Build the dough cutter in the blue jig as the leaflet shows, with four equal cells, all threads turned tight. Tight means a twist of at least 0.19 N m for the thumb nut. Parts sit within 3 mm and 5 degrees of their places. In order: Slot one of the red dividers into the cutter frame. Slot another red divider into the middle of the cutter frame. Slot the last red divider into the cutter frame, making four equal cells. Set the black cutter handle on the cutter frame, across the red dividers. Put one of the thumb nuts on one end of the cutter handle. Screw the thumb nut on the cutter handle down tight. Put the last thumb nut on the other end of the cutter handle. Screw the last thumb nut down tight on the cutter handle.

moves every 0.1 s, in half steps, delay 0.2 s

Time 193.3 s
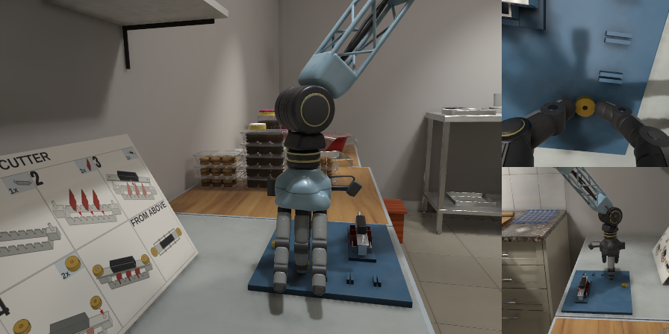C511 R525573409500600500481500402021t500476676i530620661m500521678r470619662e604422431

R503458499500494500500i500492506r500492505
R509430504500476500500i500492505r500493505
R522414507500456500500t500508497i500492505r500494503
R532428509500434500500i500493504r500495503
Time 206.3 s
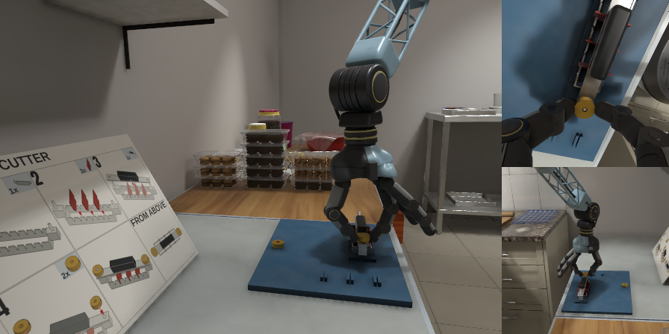C511 R556564417507600499598493484021t500475675i530614666m500520677r470613666e619416469

R500498500500602500500i500492505m500490497r500492505
R502498501500596500500i500492505r500492504
R502498501500562500500i500494503r500492504
R500498500500524500500i500497501r500493504
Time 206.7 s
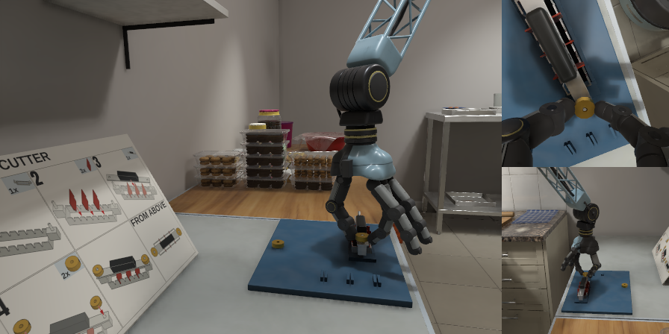C511 R556564418504600495560493421021t500476675i530604672m500520677r470604672e620409461

Ri500498501r500495503
Ri500497501
hold
hold
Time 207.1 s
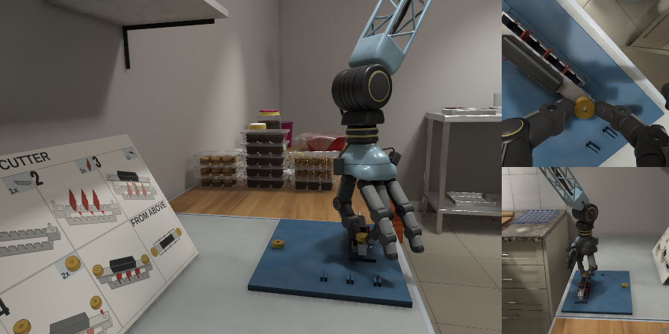C511 R556564418503600494544493411021t500476675i530597675m500520677r470595676e620408459

R500500500500486500500t500504499m500494498
R500500500500470500500t500501500i500502500m500499500
R500500500500442500500t500499500m500501500
R501500498500414500500i500501500
R501500498500400500500t500499500m500501500
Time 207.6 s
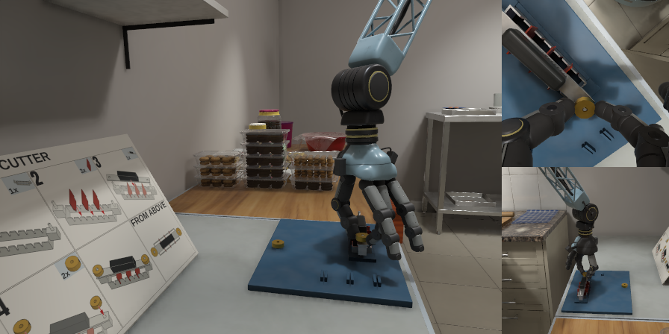C511 R556564418504600494554493416022t500475675i530597675m500521678r470595676e620409461

R501500498501398498500t500499500e495536540
R501500498501400498500m500501500
R501500498500400500500
R501500498500400500500t500499499
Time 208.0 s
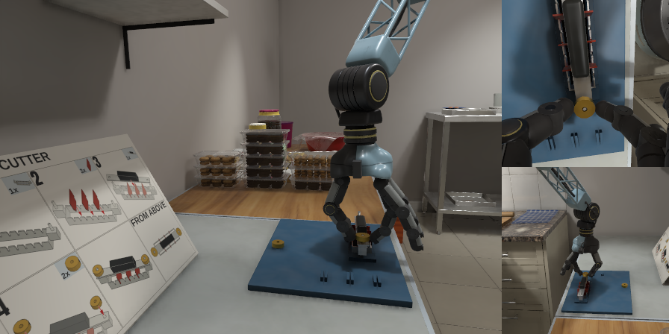C511 R556564417507600499597493479026t500473676i530598676m500522678r470595676e619417471

R502500501500402500500i500505497m500502500r500506497
R500500500500426500500t500500499i500508495r500509496
R501500498500464500500t500500501i500514491r500516491
Rt500500501i500516490m500501500r500516490
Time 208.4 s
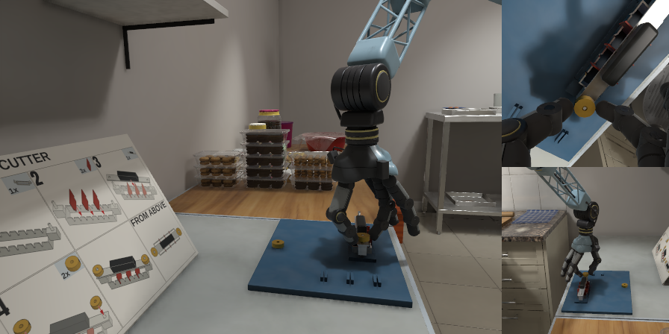C511 R556564418506600503587493549028t500472675i530600674m500524678r470598675e618422475

Ri500515489r500515489
Ri500511491r500513490
Rt500503500i500507494m500497500r500510492
R499500502500502500500t500501500m500499500
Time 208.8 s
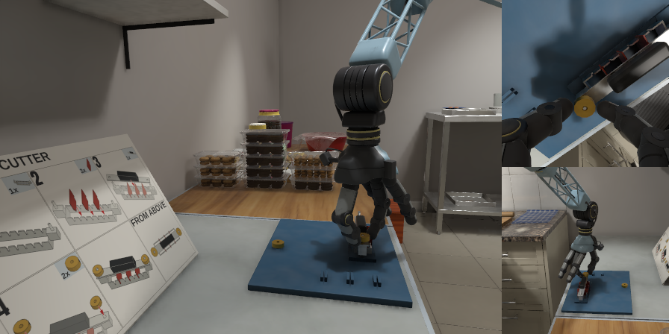C511 R557564417506600504582493556029t500472676i530618663m500525678r470615665e618422475

R499500502500504500500t500504499i500504496m500494498r500500501
R500500500500506500500t500502500i500503497m500498500r500501499
R500500500500510500500i500501499m500498500
R500498500500516500500t500504499i500498502m500495499r500499501e501500503
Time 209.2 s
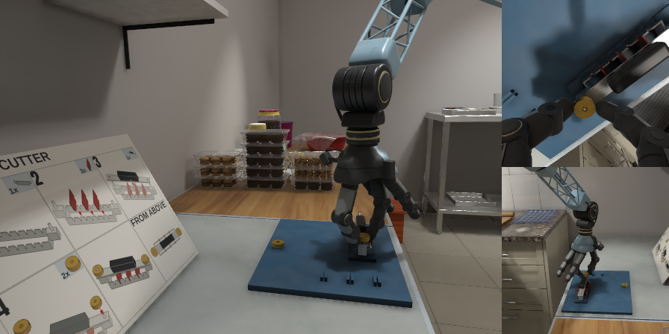C511 R556564418506600504584493554024t500474676i530623659m500522677r470624658e618422475

R500498500500536500500t500507498i500493506m500490497r500496503
R500500500500568500500i500493506r500493506
R500500500500590500500t500508498i500492506m500489497r500492506
R500500500500598500500i500492506r500492506
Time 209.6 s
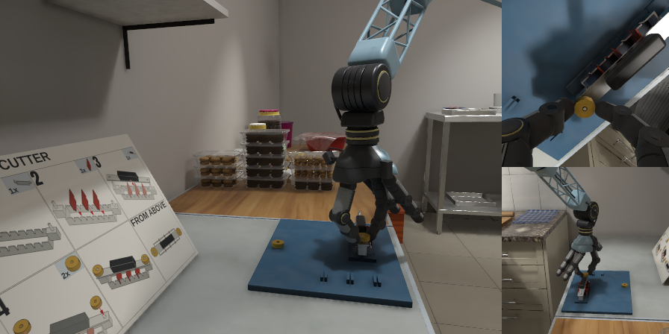C511 R556564418506600503591493542022t500475676i530621660m500521677r470620661e618421475

R499500502500600500500i500492506r500492505
R500498500499600502500i500492505m500491497r500492505e506472473
R501498503499600502500t500506498i500492505m500492497r500493504
R502500501500600500500r500493504
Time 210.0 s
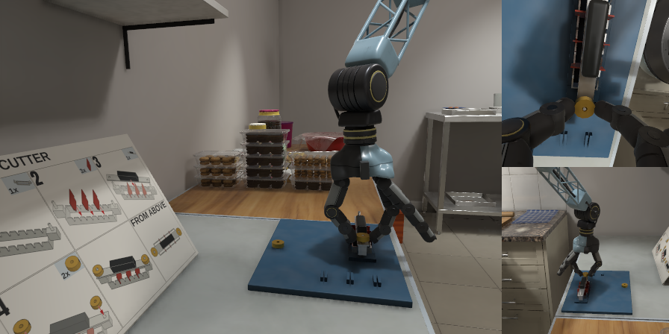C511 R556564417507600498593493464021t500476676i530611668m500520678r470609669e619414467

R500500500500594500500t500505499i500494503m500493498
R500500500500560500500i500496502r500496502
Rr500497501
R500500500500502500500t500505498i500497501
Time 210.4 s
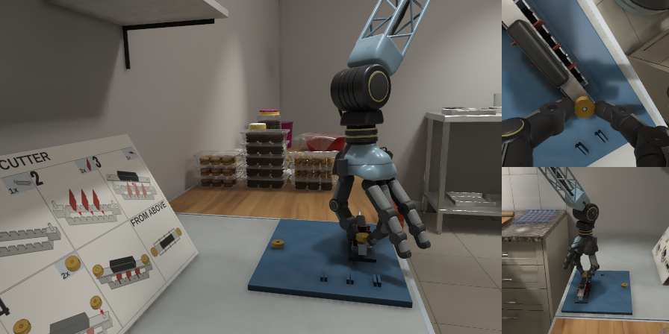C511 R556564418503600494548493412022t500475676i530602673m500521678r470601674e620408460

Rm500494498r500498500
R500500500500498500500t500503499i500499500m500496499r500500499
R500500500500486500500t500501500i500502499m500498500r500501500
R500500500500470500500t500499500m500501500
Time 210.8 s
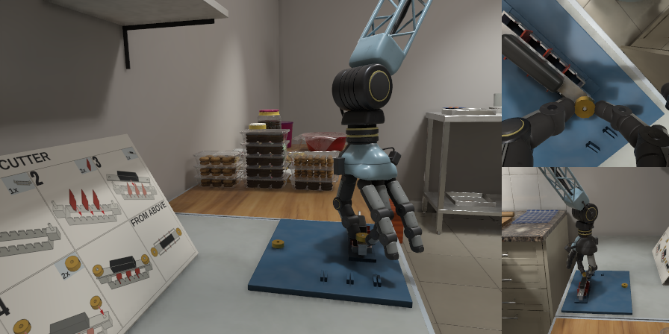C511 R556564418503600494544493411022t500475676i530598674m500521678r470598675e620408460

R501500498500442500500
R500500500500414500500t500499500
R500500500500400500500t500499500m500501500
R501500498501398498500t500498500m500503500e493536539
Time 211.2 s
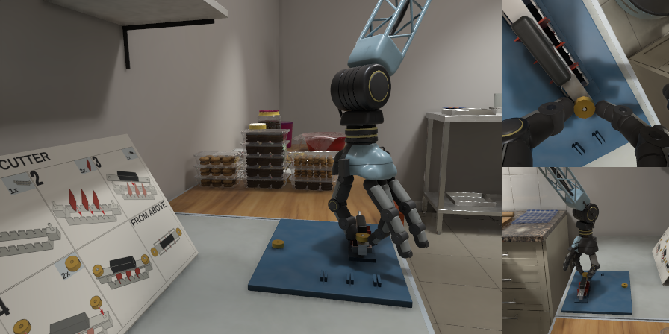C511 R556564418505600495577493436025t500474676i530600674m500522678r470599674e620412465

R499500497501400498500
R500500500500400500500m500502500
R501500498500400500500i500508495r500508495
R501500498500402500500i500515491r500516490
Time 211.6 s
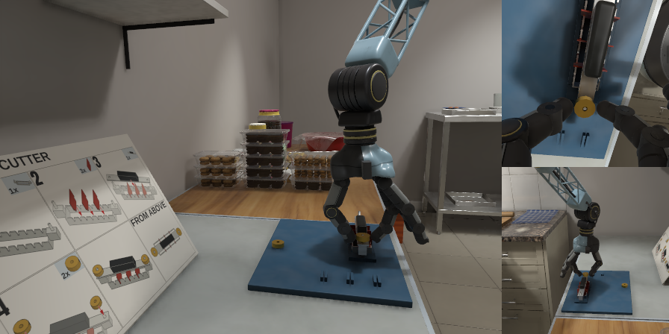C511 R556564418507600500600493507030t500472676i530600674m500525678r470599674e619419472

R501500498500426500500i500518488r500516490e498520521
R500500500500464500500i500515490r500515490
Ri500510492r500510492
Rr500507494
